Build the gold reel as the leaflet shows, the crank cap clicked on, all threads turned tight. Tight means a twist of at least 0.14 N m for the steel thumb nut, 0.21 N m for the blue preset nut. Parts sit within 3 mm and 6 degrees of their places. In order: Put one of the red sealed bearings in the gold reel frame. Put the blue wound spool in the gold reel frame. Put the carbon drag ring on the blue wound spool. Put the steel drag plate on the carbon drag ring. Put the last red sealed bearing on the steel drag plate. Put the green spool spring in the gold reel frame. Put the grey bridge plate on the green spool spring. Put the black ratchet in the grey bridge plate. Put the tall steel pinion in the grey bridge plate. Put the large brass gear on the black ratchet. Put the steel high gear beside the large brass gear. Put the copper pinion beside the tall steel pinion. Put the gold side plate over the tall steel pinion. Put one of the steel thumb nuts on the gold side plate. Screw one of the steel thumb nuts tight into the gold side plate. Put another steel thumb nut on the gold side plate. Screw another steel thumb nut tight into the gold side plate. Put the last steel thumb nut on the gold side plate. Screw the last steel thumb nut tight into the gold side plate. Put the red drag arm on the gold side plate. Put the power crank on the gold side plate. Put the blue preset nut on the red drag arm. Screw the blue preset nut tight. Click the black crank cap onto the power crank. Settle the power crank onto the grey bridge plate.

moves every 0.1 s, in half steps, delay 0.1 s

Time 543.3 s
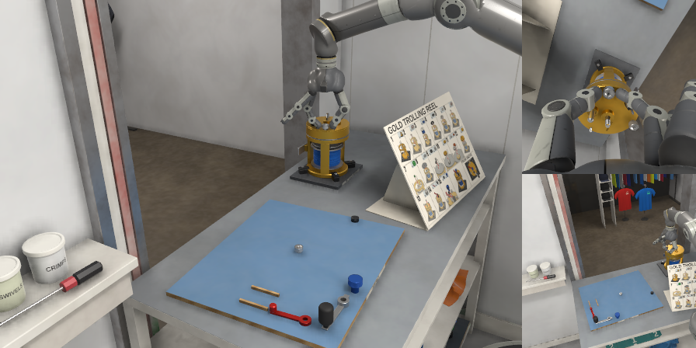C524 R548628627500600500402500517025t500475676i530624657m500524678r470620661e618535562

R501502502500458500500m500499500r500503497
R499502503500486500500t500498500
Rr500505496
Rt500499500r500503497
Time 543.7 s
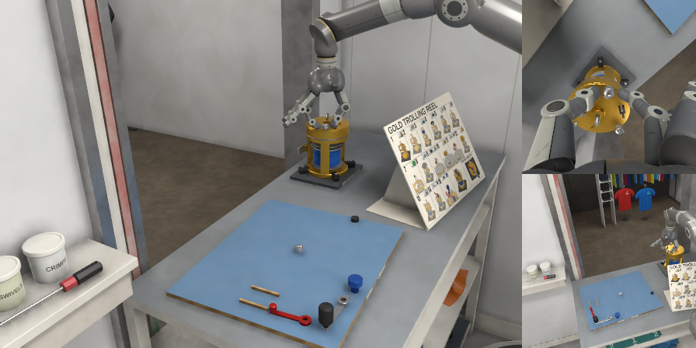C524 R548628627500600500400500491028t500473676i530625657m500525679r470619662e620534564

Rt500504500m500495500r500505495
Rt500505500m500494500
Rt500506500m500494500
Rt500506500m500494500
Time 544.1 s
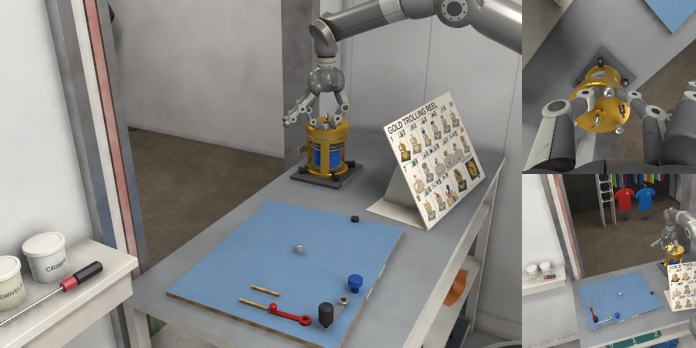C524 R548628627500600500400500491021t500476676i530625657m500520679r470619662e619535564

Rt500506500m500499500
Rt500506498i500499501m500490496r500505496
Rt500517493i500496503m500472487r500502498
Rt500527486i500493506m500458475r500498502
Rt500529485i500493506m500455473r500493505
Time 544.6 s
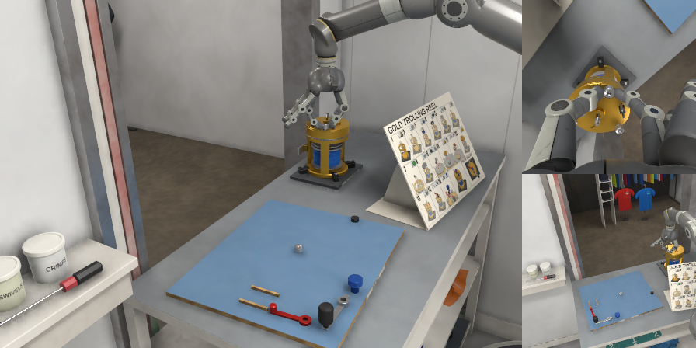C524 R548628627500600500400500491015t500480676i530622660m500518678r470619662e619535564

R500500500500506500500t500529485i500492506m500455473r500493505
R499500498500512500500i500492506r500493505
R499500498500518500500i500492506r500492505
R499500498500522500500i500492505r500492505
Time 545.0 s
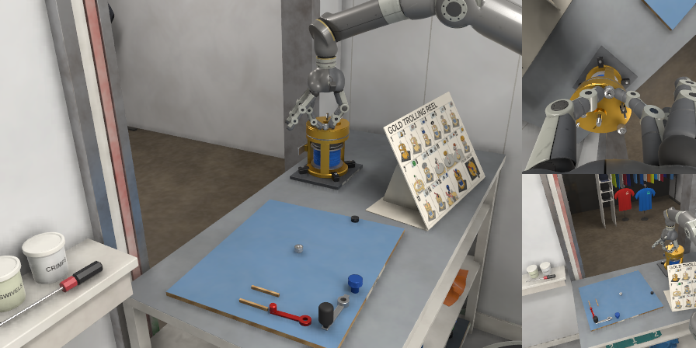C524 R548628627500600500400500498014t500480675i530613667m500518678r470611668e619535563

R499500498500526500500r500493504
R500500500500526500500r500493504
R500500500500526500500i500495503
R499500498500526500500i500494503r500495502
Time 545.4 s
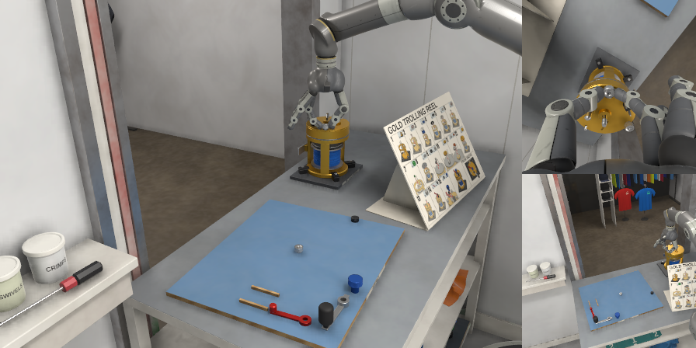C524 R548628628500600500401500516014t500480675i530605671m500518678r470602673e619535563

R499500494500526500500
R499500494500526500500i500496502r500497501
R498500492498526501500i500496502r500497501
R498500492498526501500
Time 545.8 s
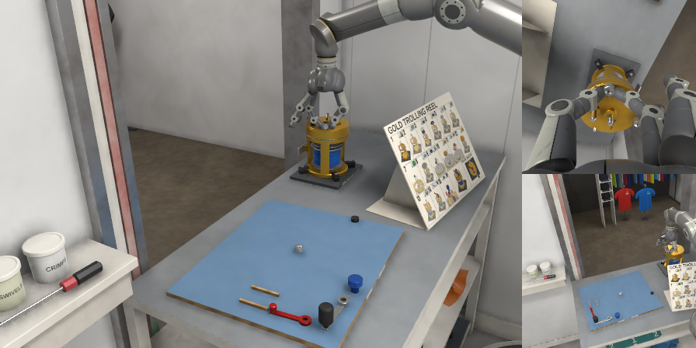C524 R548628628500600501406500534013t500481675i530599675m500517678r470597675e618535562

R495500491500526500500
R493500488499524498500
R493500488497516499500
hold
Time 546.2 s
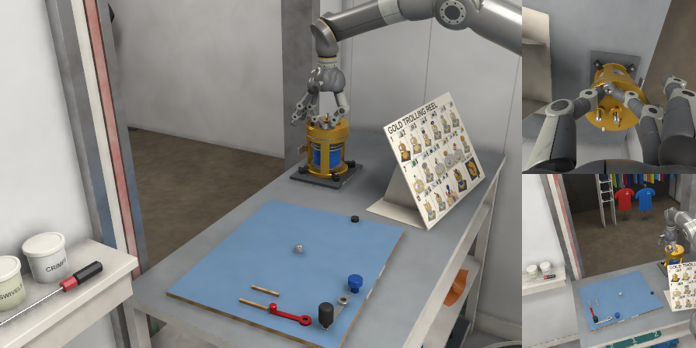C524 R549628629500600502413499550010t500481675i530596676m500515677r470595676e618535561

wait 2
Rt500515494m500478490
Rt500501500m500499500
Rt500499500m500501500
R493502488t500498499m500502499
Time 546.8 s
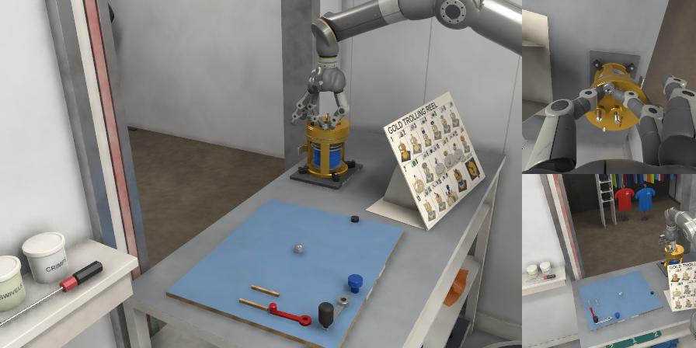C524 R549628629499600502414499551012t500480676i530596676m500516678r470595676e618535561

Rt500498499m500502499
Rt500494499i500508496m500506499r500508496
Rt500493500i500517490m500508500r500516491
R504500502i500516490r500517490
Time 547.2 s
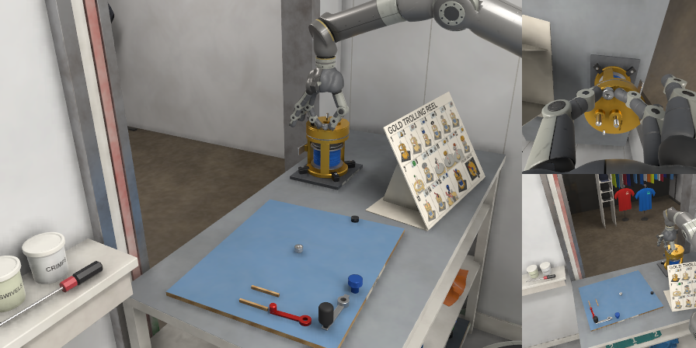C524 R547628627500600500414500551021t500475675i530598675m500520677r470597675e617536561

Rt500499501i500515489m500503501r500516490
Ri500513490r500512492
Ri500510492r500510492
Ri500506495r500507494
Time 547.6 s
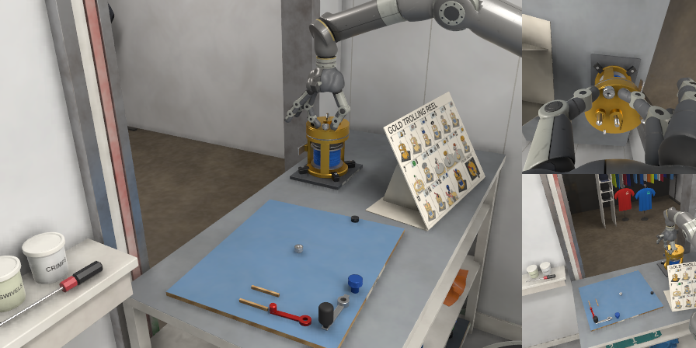C524 R548628627500600500414500551032t500471676i530618662m500526678r470618663e617535561

R499500498
Ri500502499
hold
hold
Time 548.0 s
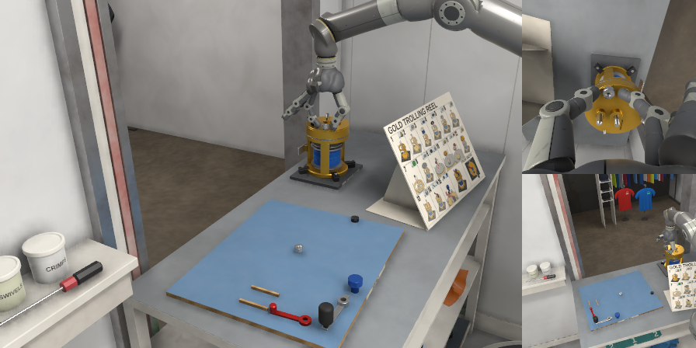C524 R548628627500600500414500551031t500472676i530625657m500526678r470624657e617535561

hold
R500498500
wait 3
Rt500503499m500496499
R500500500500498500500t500507498i500498502m500490497r500496503
R500500500500492500500t500503499i500499500m500496499r500500501
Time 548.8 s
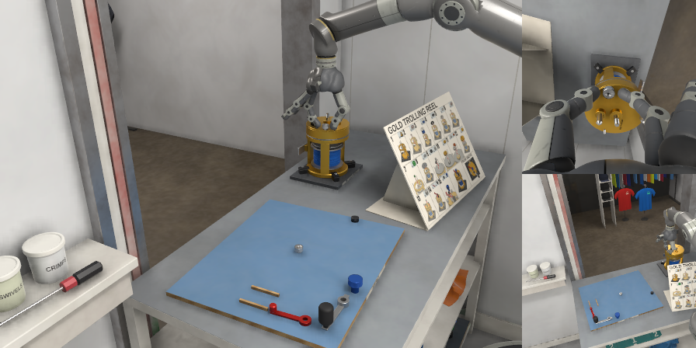C524 R548628627500600500414500551030t500472676i530625657m500526678r470624657e617535561

R500500500500484500500t500499501i500500499m500502501r500501499
R500500500500462500500t500498501i500502498r500503498
R499500498500438500500i500503497e505496504
R500500500500428500500i500503497
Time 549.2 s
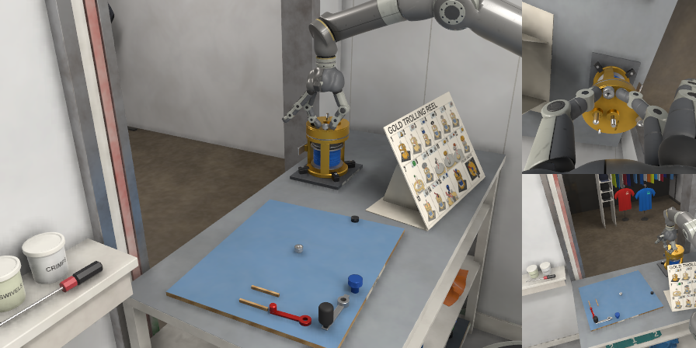C524 R548628627500600500407500537025t500475676i530620661m500523678r470624657e618535562

R499502498500432500500i500505496
R500500500500458500500i500503497
R501500502
Ri500505496
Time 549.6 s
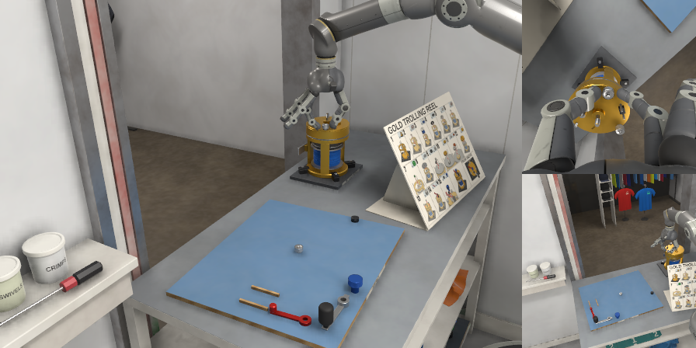C524 R548628627500600500400500492026t500474676i530621660m500524678r470625657e619534563

Rt500499500i500505496
Rt500504500m500496500
Rt500505500m500495500
Rm500495500
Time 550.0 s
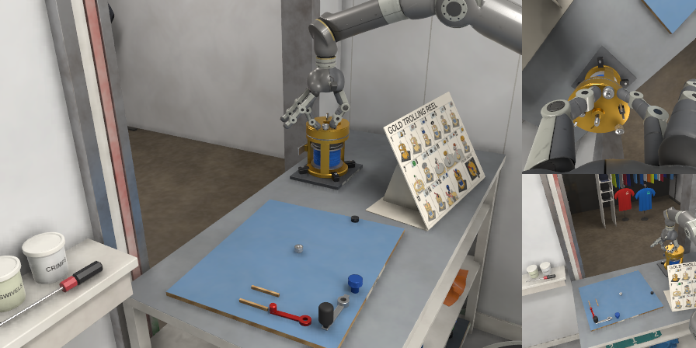C524 R548628627500600500400500492025t500475676i530624658m500523678r470625657e619535563

Rt500502500m500495500
Rt500501500m500499500
Rt500511496i500498501m500483493r500498502
Rt500523490i500495504m500467483r500494505
Rt500531485i500493506m500457474r500491508
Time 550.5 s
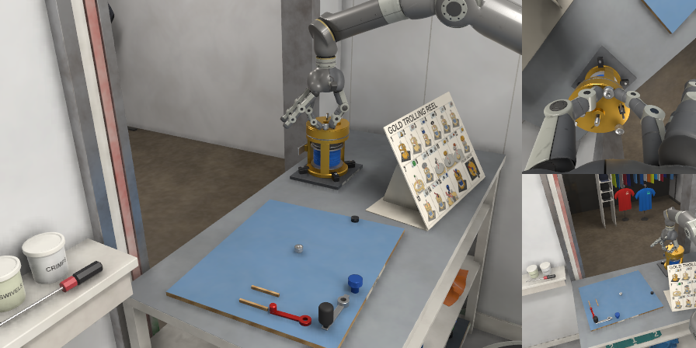C524 R548628627500600500400500492016t500478676i530623659m500518678r470624658e619535563

Ri500492506m500458475r500492506
R500500500500504500500i500492506r500492506
R500500500500512500500i500492506r500492506
R499500498500518500500i500492505r500492505
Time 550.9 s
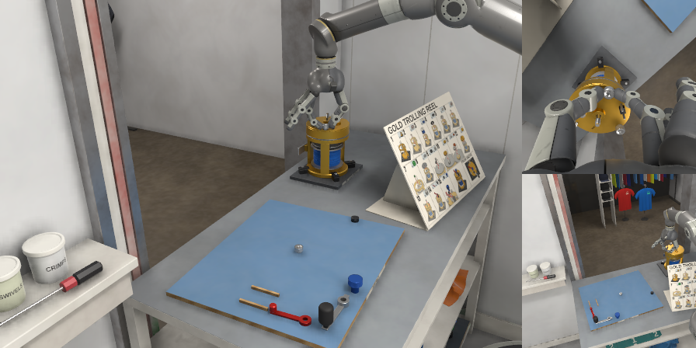C524 R548628627500600500400500494014t500480675i530614666m500517677r470613666e619535563

R499500498500522500500i500492505r500492505
R500500500500526500500i500492505
R500500500500526500500i500492505r500494504
R499500498500526500500i500492504r500494503
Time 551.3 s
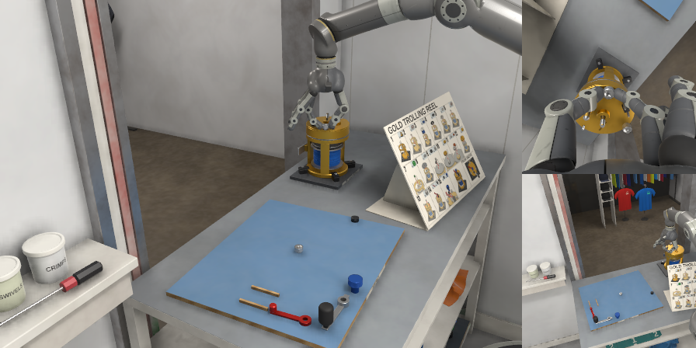C524 R548628627500600500401500511014t500480675i530604672m500517677r470605672e619535563

R499500498500526500500i500495502r500496502
R499500503500526500500
R500500504500526500500i500497501r500498501
R502500503500526500500
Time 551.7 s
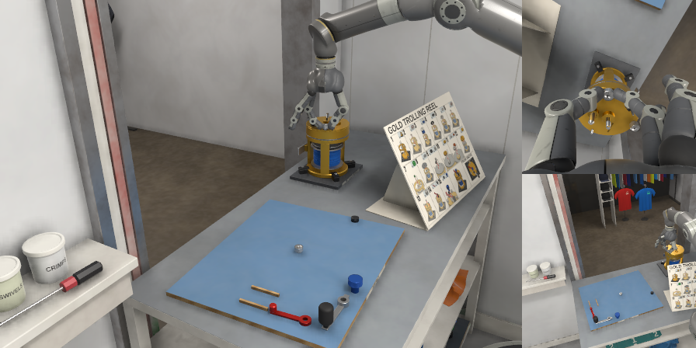C524 R547628626500600499405500530013t500480675i530597675m500517677r470600674e618535562

R503500505502526499500
R503500505502526499500
R504500507500526500500
R507498512502516499500
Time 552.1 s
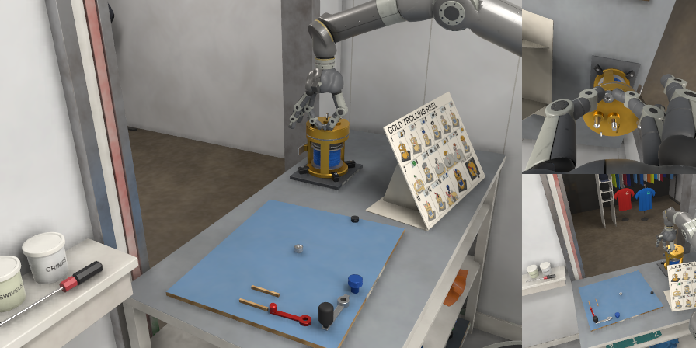C524 R546628625500600499412500547007t500483674i530595676m500513676r470598675e617535560

Rm500464479r500499500
R518498526t500522489m500470482
R518498526503502501500r500498500
Rm500469481r500497501
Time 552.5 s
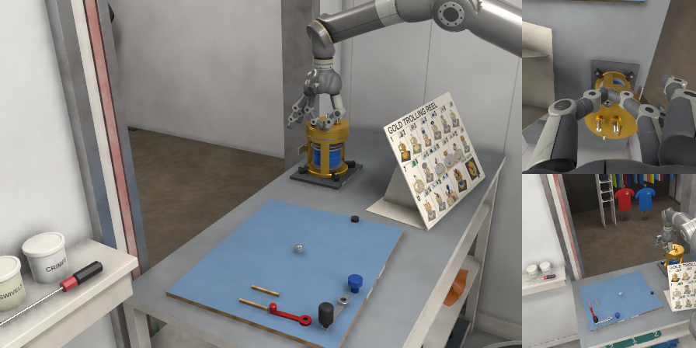C524 R545628624500600499414500551000t500488672i530595676m500505673r470597675e616536560

Rt500493503i500530481m500505505r500528481
Rt500489503i500523486m500516505r500523486
Rt500480503i500516489m500523504r500519488
Rt500481502i500505495m500522502r500509493
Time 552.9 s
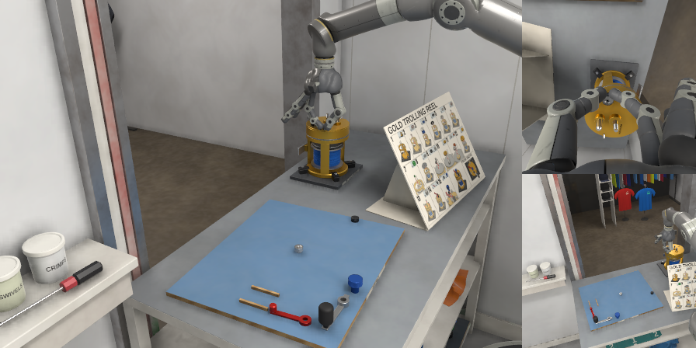C524 R546628625499600500415499552010t500481675i530617663m500515678r470617663e617535560

R505502509t500486500i500511491m500515500r500506495
Rt500497500m500507500
R499500498501498497500t500503500
R500502500t500505500i500504496r500503497
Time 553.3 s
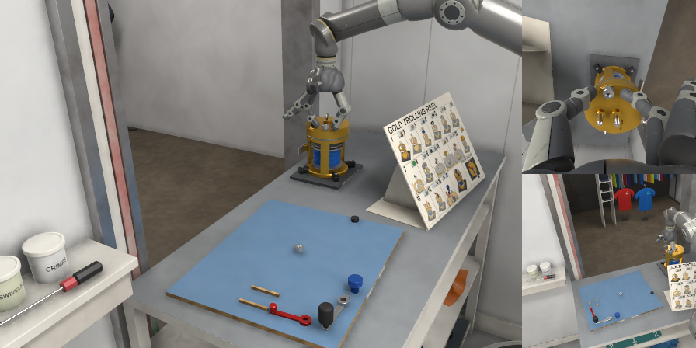C524 R548628627500600500415500552040t500467676i530623659m500530678r470622659e617535561

R499500498500500500500i500502498m500499501
R500500500m500497500
Rm500496500
R504500502
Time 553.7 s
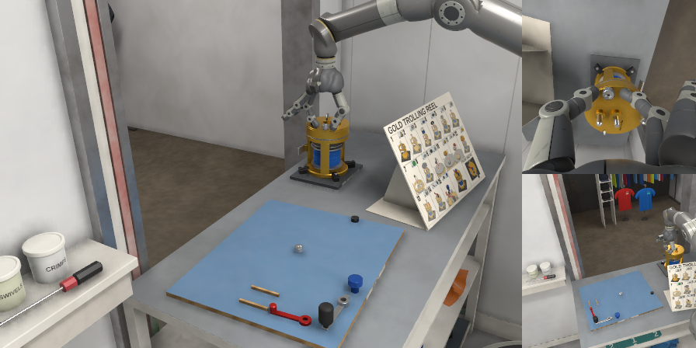C524 R547628627500600500414500552034t500471676i530623659m500529678r470622659e617535560

Rt500501500r500504496
hold
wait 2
R501498502
hold
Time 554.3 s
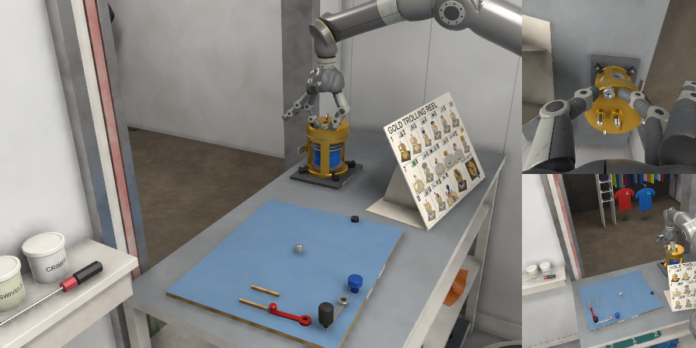C524 R548628627500600500414500552031t500472676i530623659m500526678r470622659e617535560

hold
hold
Rt500503499i500501498m500497499r500502498
R500500500500498500500t500507498i500499500m500490497r500500499
R500500500500492500500t500503499i500502498m500497499r500502498
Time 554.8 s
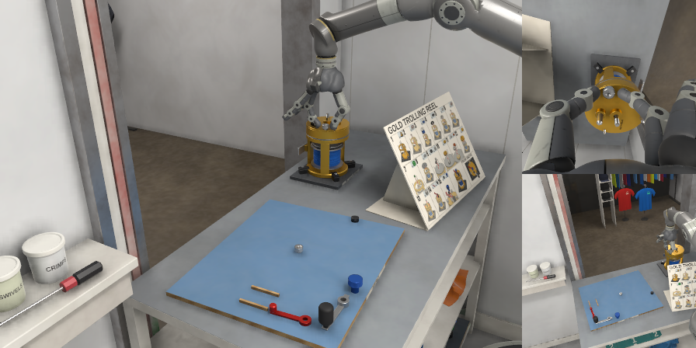C524 R548628627500600500414500551028t500473676i530621660m500524677r470621660e617535560

R500500500500484500500t500507498i500502499m500491498r500501499
R500500500500462500500t500498501i500505496m500504502r500505496
R500500500500438500500i500505496
R501500502500428500500t500496501m500506502
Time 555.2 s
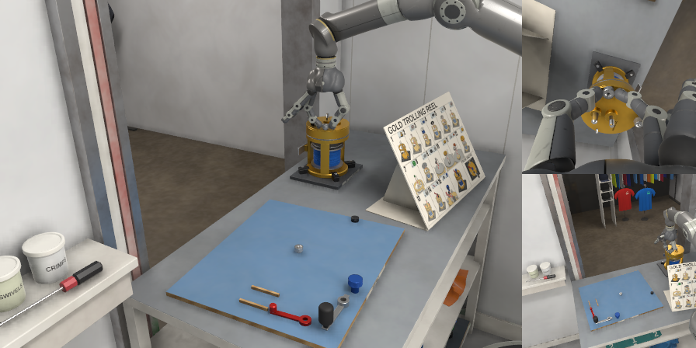C524 R548628627500600500405500531021t500476675i530622659m500521677r470620661e618535561

R500500500500432500500m500502501r500504496e505500509
R500500500500458500500t500499500
Ri500502498
R500500500500498500500r500504496
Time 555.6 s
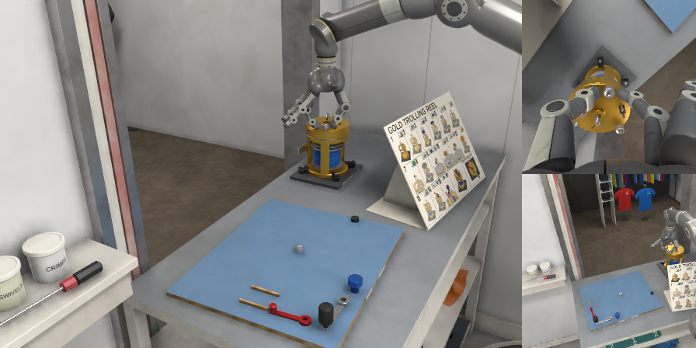C524 R548628627500600500400500491027t500474676i530623659m500524678r470622660e619534563

hold
Rm500500499
Rt500504500i500502498m500495499r500503497
Rm500495500
Rt500504500
Rt500504500m500496500
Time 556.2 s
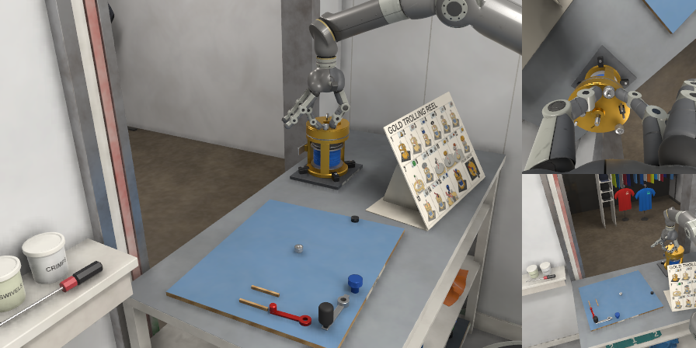C524 R548628627500600500400500491020t500477676i530622660m500520678r470621661e619534563

Rt500504500m500500499
Rt500510497i500501499m500484494r500502498
Rt500520491i500498502m500467484r500499501
Rt500528485i500494505m500456474r500495504
R500500500500502500500i500492506m500457475r500493505
R500500500500506500500t500528486i500492506m500457475r500493505
R500498500500512500500i500493505r500492505
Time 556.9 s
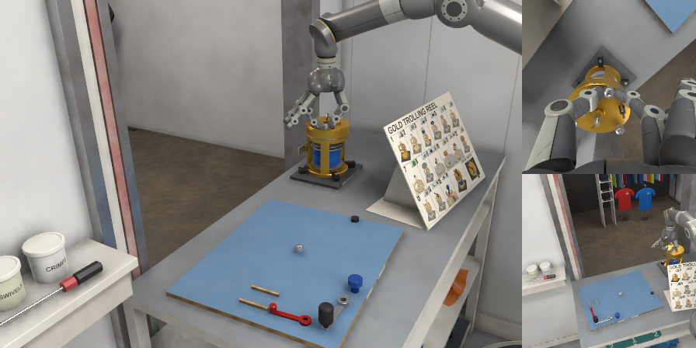C524 R548628627500600500400500492014t500480675i530616664m500518677r470615665e619535563

R500498500500518500500i500493505r500492505
R500498500500522500500i500494504r500492505
R500498500500524500500r500492504
R500498500500526500500
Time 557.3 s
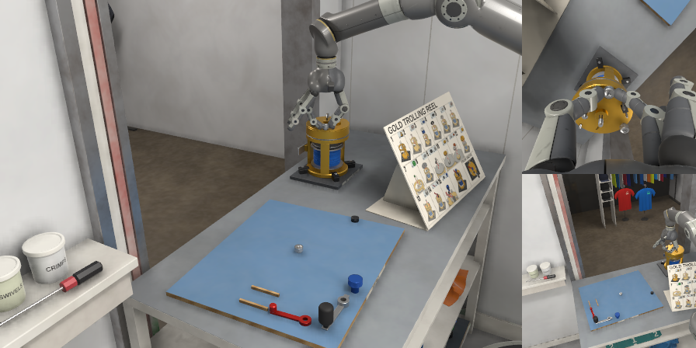C524 R548628627500600500400500504014t500480675i530607671m500518677r470606671e619535563

R500498500500526500500i500499500r500495502
R500498500500526500500i500499501r500494503
R500498500500526500500i500498501
R499498498499526498500
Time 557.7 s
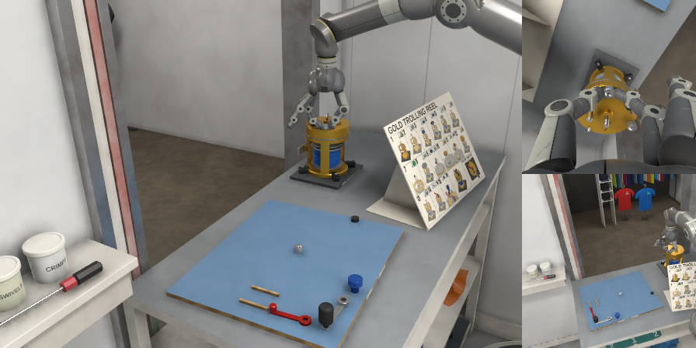C524 R548628627500600500403500523014t500480675i530605672m500518677r470598675e618535562

R497498499499526498500i500501499
R499498498500528500500i500499500
R497498495500526500500i500498501
R497498495500524500500i500496502
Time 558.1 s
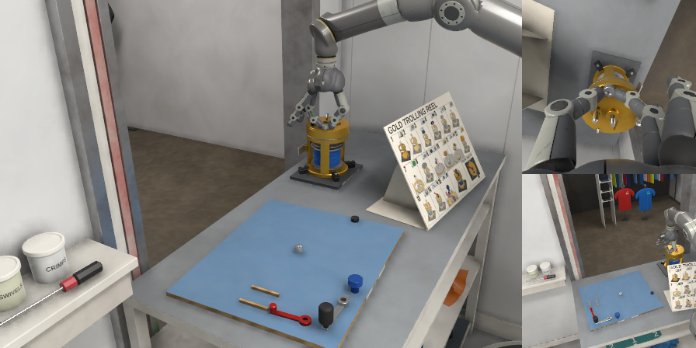C524 R548628628500600500409500542013t500480675i530604672m500517677r470595677e618535561

Ri500496502
R496500493500506500500
hold
Rt500528486i500497501
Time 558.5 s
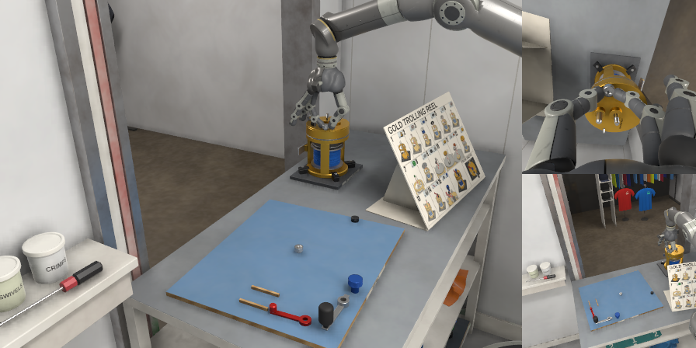C524 R548628628500600501414499551013t500480675i530599675m500517677r470595677e617535561

Rt500522490i500498501m500467483
Rt500508498i500501500m500488496
Rt500499500i500502499m500501500
Rt500498500m500502500
Rt500498499m500503499
Rt500497499m500503499
